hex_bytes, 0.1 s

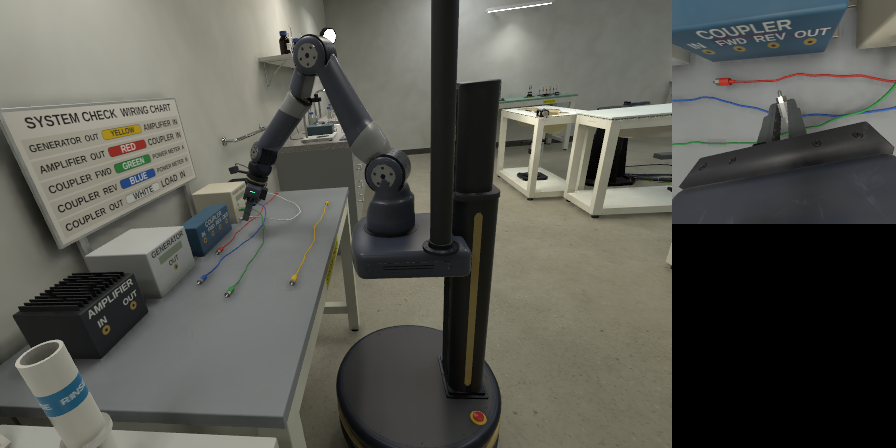R -349 370 1052, -43 90 -6, -11 1 99, 13. Base. Camera 444, -4 38 92, 99 10 0

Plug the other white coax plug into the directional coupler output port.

85387585E7957FD8DCFFF800800800
